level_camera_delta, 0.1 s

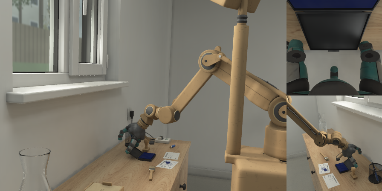R -70 390 1524, -60 79 16, -60 -31 -74, 113, tips 0 -85 117, 64 37 122, -35 20 123. Camera 463, 0 9 100, 100 -4 0

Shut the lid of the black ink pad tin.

R500500500500500500499t500503502i507504497m505497499
